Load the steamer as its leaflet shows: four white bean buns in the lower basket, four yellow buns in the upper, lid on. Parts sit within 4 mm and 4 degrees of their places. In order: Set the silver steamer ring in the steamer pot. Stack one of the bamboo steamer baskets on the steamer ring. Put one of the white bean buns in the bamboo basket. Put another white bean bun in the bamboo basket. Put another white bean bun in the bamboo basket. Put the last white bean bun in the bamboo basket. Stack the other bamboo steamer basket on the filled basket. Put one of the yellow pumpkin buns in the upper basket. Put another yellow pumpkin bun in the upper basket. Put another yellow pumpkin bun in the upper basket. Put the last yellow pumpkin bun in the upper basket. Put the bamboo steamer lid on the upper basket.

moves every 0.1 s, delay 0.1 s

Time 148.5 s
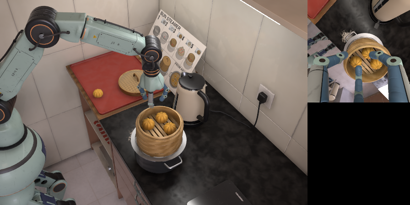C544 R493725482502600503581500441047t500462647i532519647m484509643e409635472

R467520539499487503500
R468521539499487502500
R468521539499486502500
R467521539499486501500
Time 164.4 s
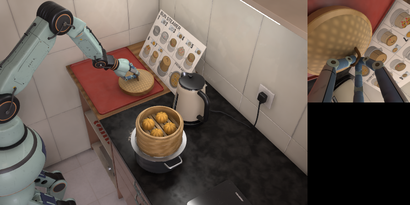C544 R473771578565567536559426532003t500484646i505503646m494503646e404655518

R499492500
hold
hold
R500484500
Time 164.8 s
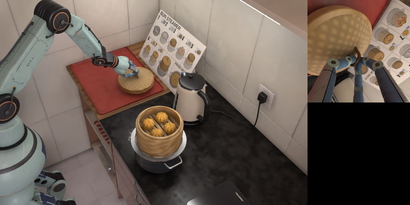C544 R472768578565567536559426532003t500484646i505503646m494503646e403653517

R500468499501500500500
R499458496
R500454492501500500500
R500452485
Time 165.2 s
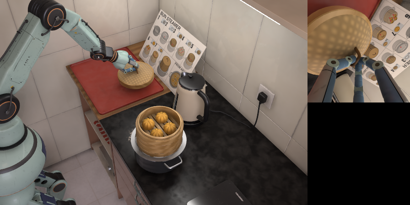C544 R472756577565567537559425532003t500484646i505503646m494503646e399645512

R501454477
R502460468499499500500
R502468462498499501500
R502473455498500502500
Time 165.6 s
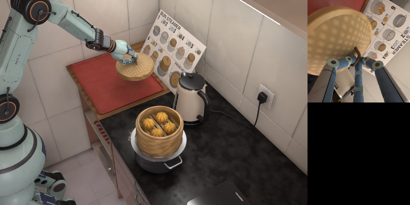C544 R472737568565566537558425532003t500484646i505503646m494503646e392632499

R502479451497500502500
R502485451497500502500
R503487449497501503500
R504489449497501503500
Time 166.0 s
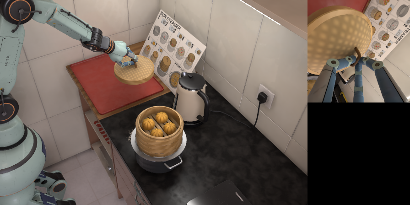C544 R473726547563569535560428535003t500484646i505503646m494503646e384624484

R506490448497501503500
R509490448498500502500
R511490448498500502500
R513490449
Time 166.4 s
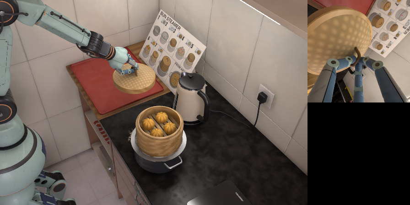C544 R475721525560573533563432537003t500484646i505503646m494503646e377619475

R515489449499499501500
R518489452
R520489452500499500500
R521489454501499499500
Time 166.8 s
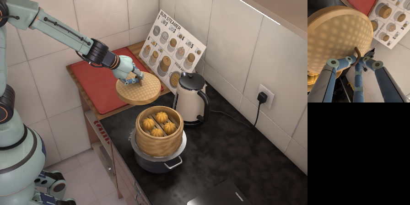C544 R482715503558574533564433538003t500484646i505503646m494503646e375618470

R523488455502500498500
R525489455503500497500
R526492456503500496500
R525497458502501495500
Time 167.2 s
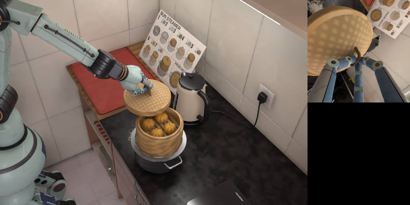C544 R491711483560572537561430537003t500484646i505503646m494503646e380619466

R522502461502501495500
R516510471
R510517483501500499500
R505513492
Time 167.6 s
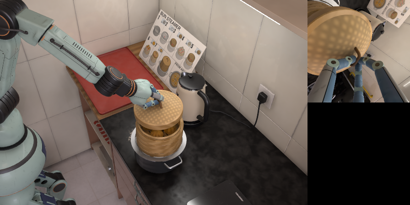C544 R501712467564567538558426534003t500484646i505503646m494503646e389622461

hold
R499500500
hold
hold
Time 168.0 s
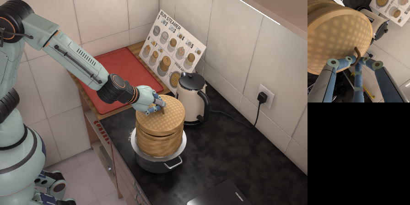C544 R502715465564567539557425534003t500484646i505503646m494503646e392624460

hold
R498507499
R497514498
R498514498
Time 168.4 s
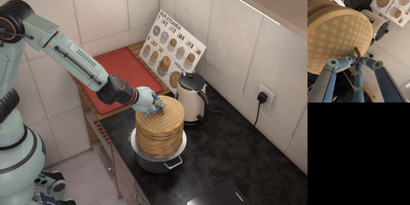C544 R501717464564567539557426534003t500484646i505503646m494503646e393624460

R499509499
R499507500
R500505500
R500503500
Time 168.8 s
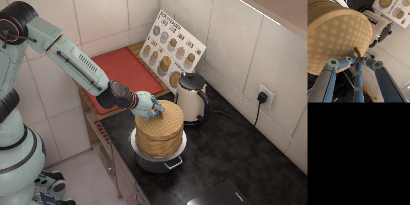C544 R501722464564567539557426534003t500484646i505503646m494503646e395625459

hold
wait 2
Rt500506497i492495495m508496495
R499499499t500501500i499500500m501500500
R498499499t500498500i502501500m498501500
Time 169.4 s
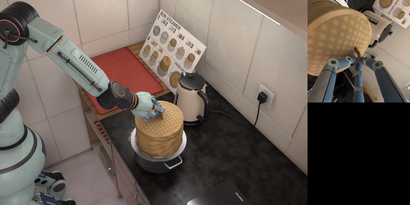C544 R501722464564567539557426534003t500484646i505503646m494503646e396625459

R497500499t500496500i503502500m496502500
R497500499t500490499i513507499m489506499
R498499498t500478500i526514499m477514500
R499498499t500476500i531517499m474515501
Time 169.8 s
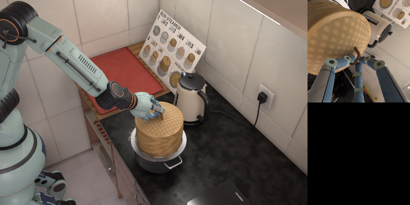C544 R500722464564567539557426534013t500479647i509506647m489505646e395625459

R499498499t500486500i521512500m481512501
R498499499t500490500i510506500m490506500
R498500499t500491501
R498499499t500491501
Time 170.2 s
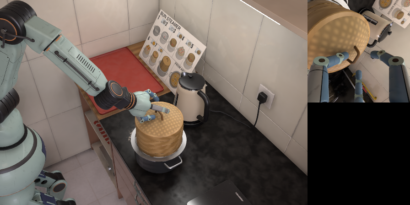C544 R499721463564567539557425534063t500463646i536521646m465520647e394625459

R497497498
R493492495t500492501
R488484492i499500500
R483476489t500501500
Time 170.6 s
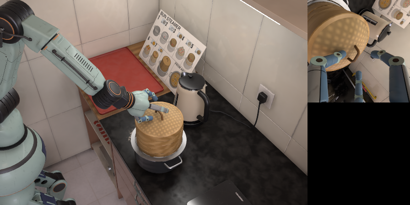C544 R498719462564567539557426534069t500455646i536521646m464521647e392623459

R479469488t500504500
R477461486t500505500
R477457486
R478458486
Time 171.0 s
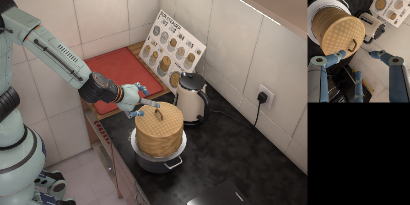C544 R489705457564566539557425534068t500457647i536521646m464521647e379619461

R479459487
R482465489
R486472491
R493485495
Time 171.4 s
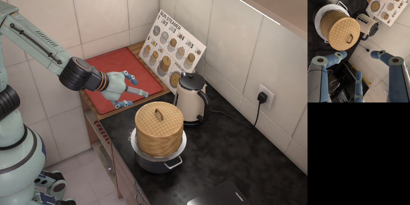C544 R480687451564566539557425534067t500458647i536521646m464521647e367616465

R498495498
hold
hold
hold
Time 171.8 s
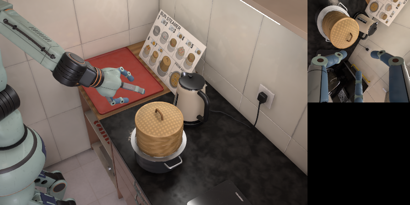C544 R478684450564566539557425534067t500458647i536521646m464521647e364616466

hold
hold
hold
hold
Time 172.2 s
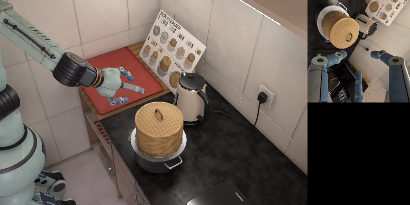C544 R478684450564566539557425534067t500458647i536521646m464521647e365616466

hold
hold
hold
hold
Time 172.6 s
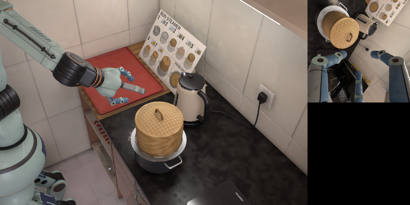C544 R478684450564566539557425534067t500458647i536521646m464521647e365616466

done
